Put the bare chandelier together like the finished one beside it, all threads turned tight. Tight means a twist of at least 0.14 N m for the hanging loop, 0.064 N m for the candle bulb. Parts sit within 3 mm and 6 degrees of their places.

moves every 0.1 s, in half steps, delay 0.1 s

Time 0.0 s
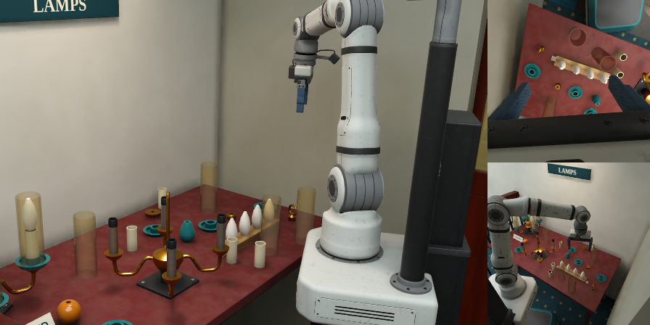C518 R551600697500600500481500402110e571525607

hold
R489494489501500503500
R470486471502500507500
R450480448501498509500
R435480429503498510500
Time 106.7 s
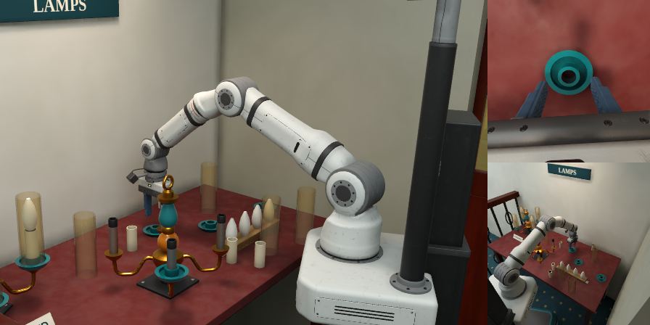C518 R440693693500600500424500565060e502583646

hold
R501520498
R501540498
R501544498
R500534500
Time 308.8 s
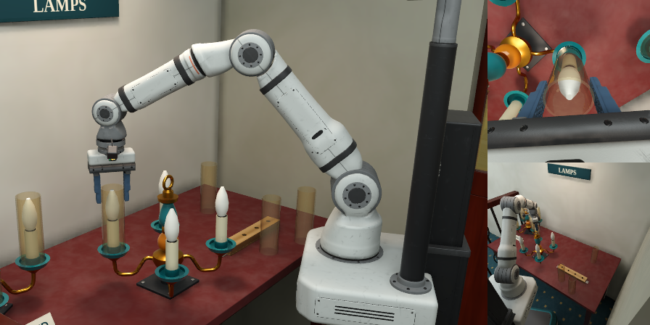C518 R426645606500600501406500467063e510548597

hold
hold
R502486501
R500460500
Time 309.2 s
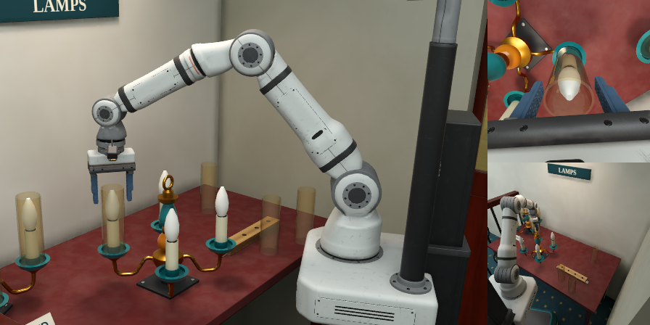C518 R426645606500600500406500467072e510548597

R501440503
R507434505
R526446515
R557464531
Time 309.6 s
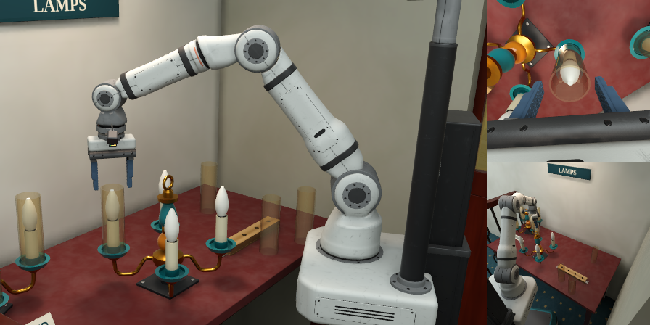C518 R426634606500600500406500467072e514545597

R581480545500500500510
R594492552
R597502555
R598508556
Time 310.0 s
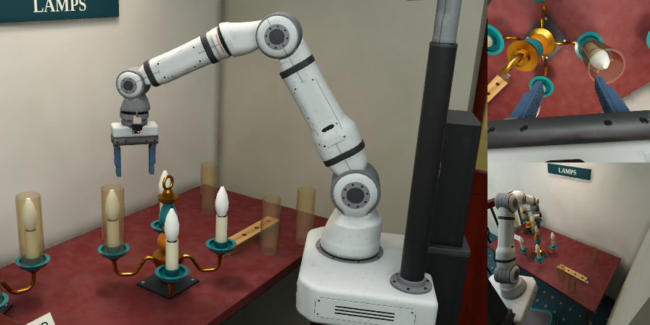C518 R441629615499600500406499467074e527536599

R598510556
R598514556
R597516555
R597518555
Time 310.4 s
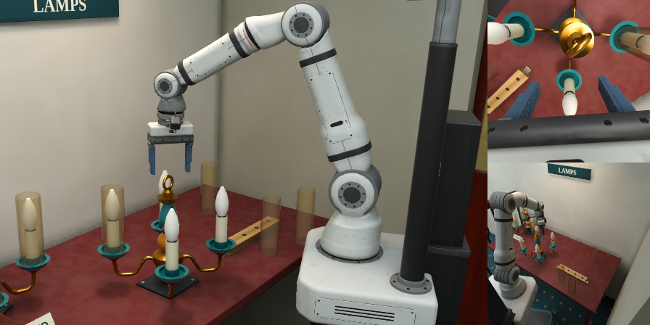C518 R462632627499600500406499467082e541530601

R597520555
R597522555
R595524554
R595526554
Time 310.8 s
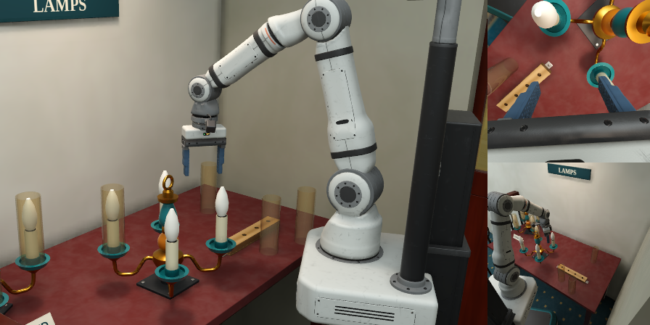C518 R483636639499600500406499467082e552527602

R595528554
R595530554
R593532554
R591534553
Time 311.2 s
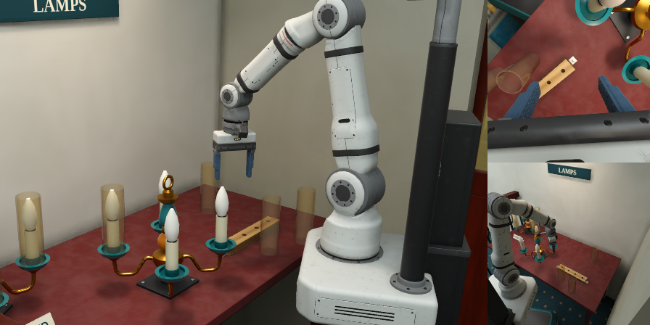C518 R503642651499600500406499467082e559526603

R589540552
R587546551499500497500
R573550544
R551548533
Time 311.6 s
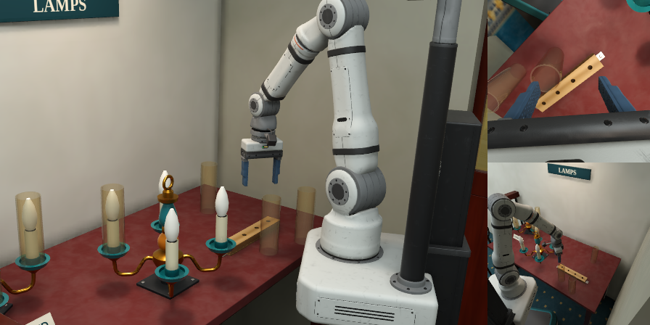C518 R523651662499600500406499467082e561526609

R528536517
R510518506
hold
hold
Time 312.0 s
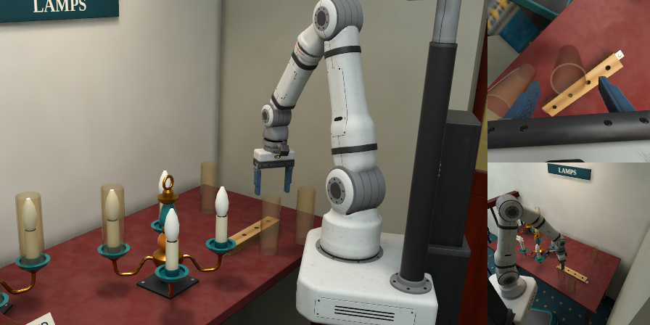C518 R530658667500600500406500467082e560528615

R499518502
R499536502
R499546502
R500546500
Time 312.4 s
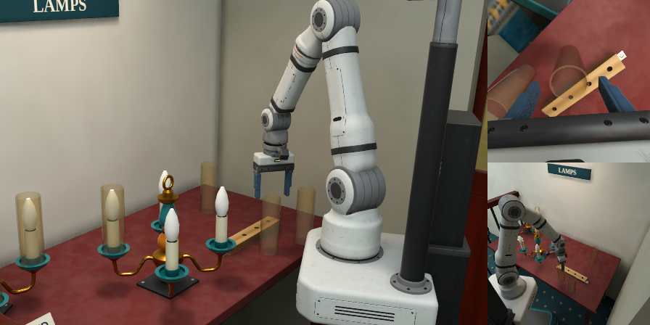C518 R530662667500600500406500467082e558529618

R500540500
R500530500
R500516500
hold
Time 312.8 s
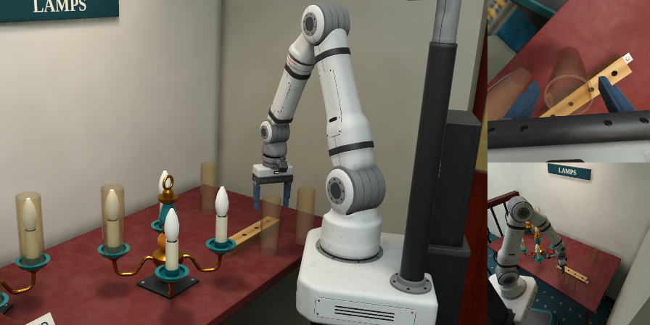C518 R530671667500600500406500467082e554533625

hold
R500500500500500500472
hold
hold
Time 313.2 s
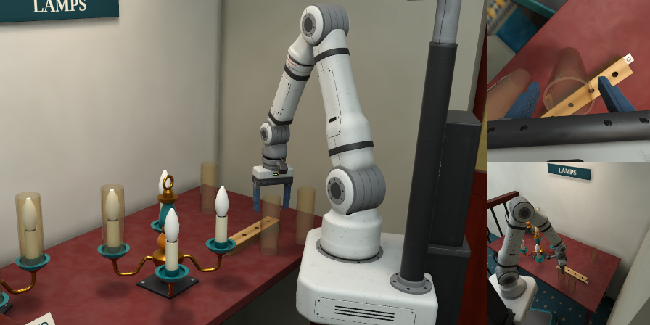C518 R530671667500600500406500467079e554533626

hold
hold
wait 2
R502498501500500500495
hold
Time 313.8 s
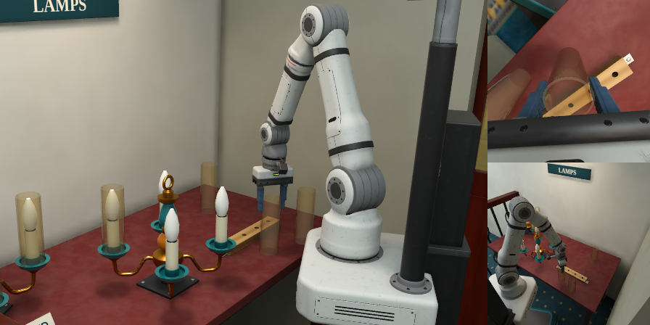C518 R530671667500600500406500467057e554533626

hold
hold
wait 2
R498474499
R497446497
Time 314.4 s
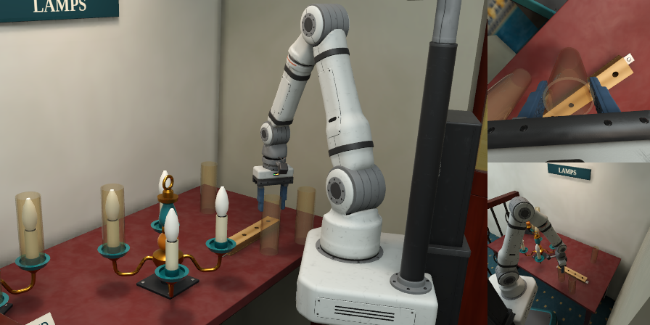C518 R530671667500600500406500467057e554533626

R494418489
R487402480
R479396472
R475398466
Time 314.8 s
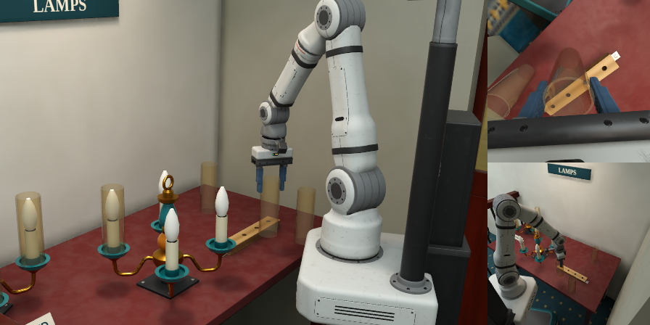C518 R528653664500600500406500467057e561527613

R470402460
R466406456
R461410450
R458414447
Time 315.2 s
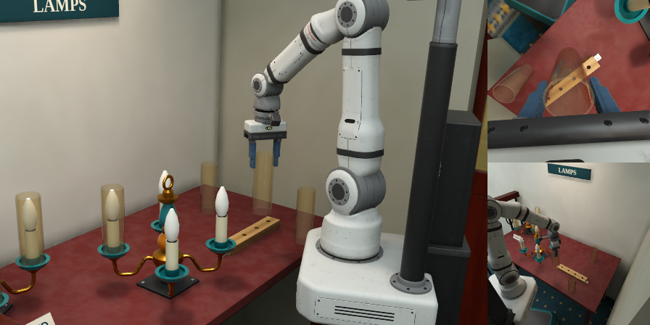C518 R520630654500600500406500467057e572524593

R455418444
R454420441
R451422438
R450426435
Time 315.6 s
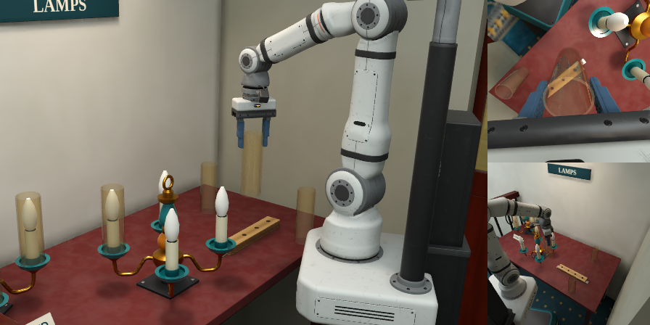C518 R512615643501600500406501467057e578524587

R446432434
R445438431
R446450429
R449464433
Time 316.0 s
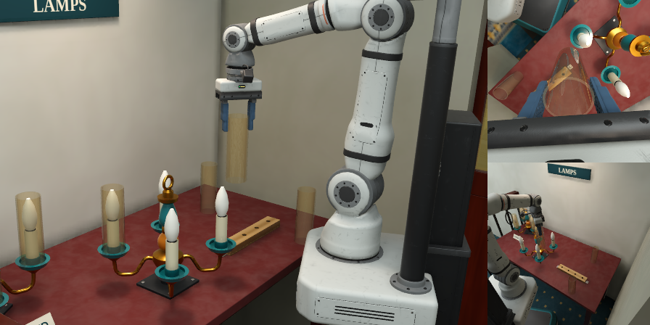C518 R501601628500600500406500467057e582524586

R461490450
R475514471
R487516489
hold
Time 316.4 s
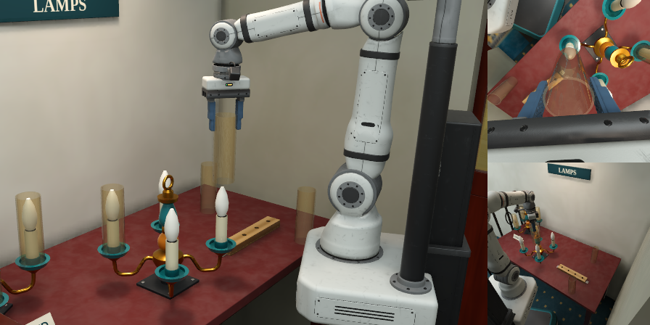C518 R495600619500600500406500467057e581524587

hold
hold
R501512498498500499500
R501526496496500499500
R501540498
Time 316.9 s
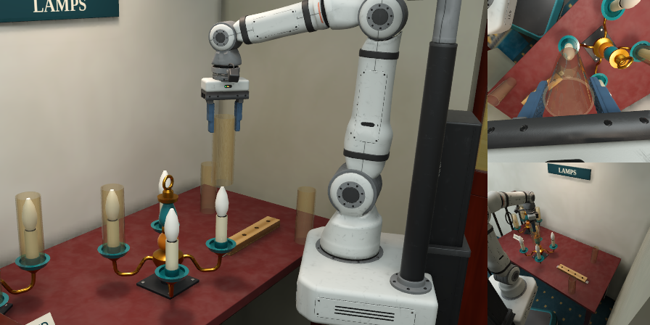C518 R494602618500600499406500467057e579524588

R500550500
R502566501
R500578500
R500582500
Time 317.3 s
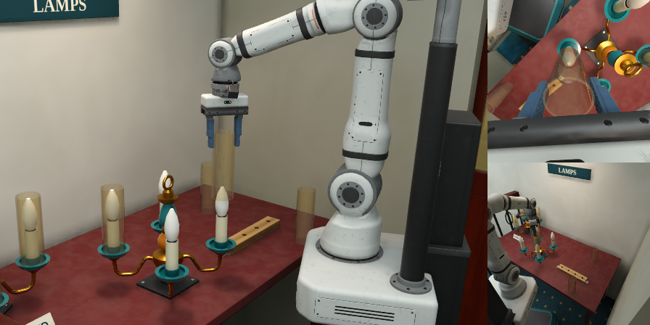C518 R495614618501600498406500467057e575524589

R500582500
R502580501
R502578501
R500564500
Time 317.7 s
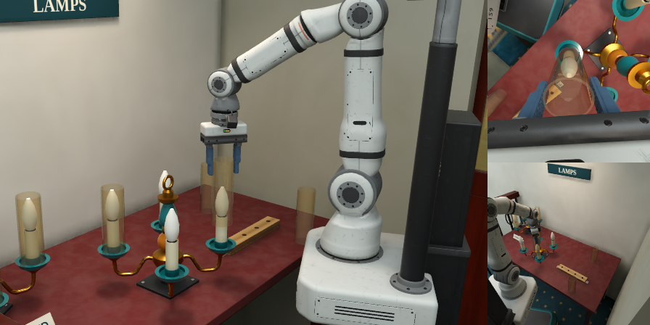C518 R494630618501600498406500467057e569524592

R501544498
R500522500
hold
hold
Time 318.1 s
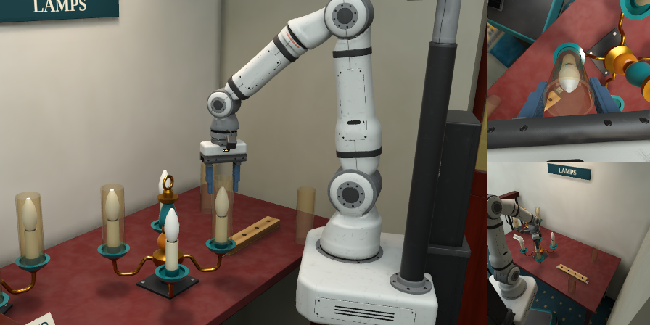C518 R494641618501600498406500467057e562525594

hold
R501504498502500501500
R502512501
R502520501502500501500
R500520500
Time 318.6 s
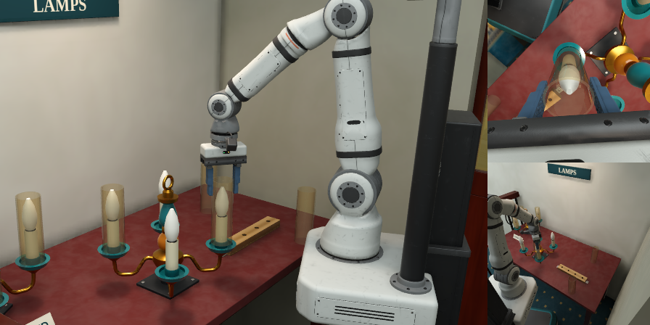C518 R495642618500600499406500467057e562525594

R501512498
R500504500
hold
hold
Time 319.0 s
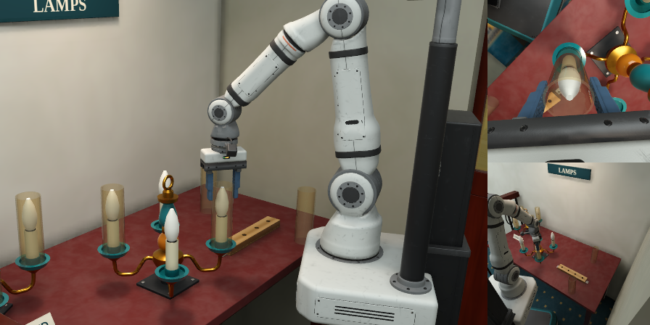C518 R495645618500600499406500467057e560525595

R500498500
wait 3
R500500500500500500515
hold
hold
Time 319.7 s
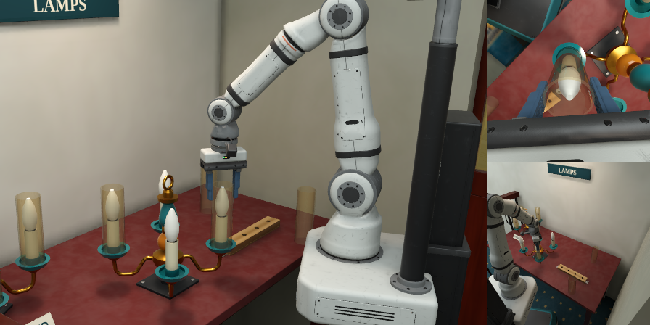C518 R495645618500600499406500467059e560525595

hold
hold
hold
R500490500
R500466500
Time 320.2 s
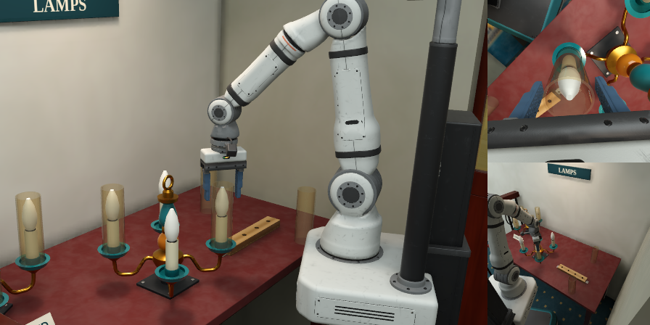C518 R494645618500600499406500467072e560525595

R502446501
R505438504
R515442517
R538458541
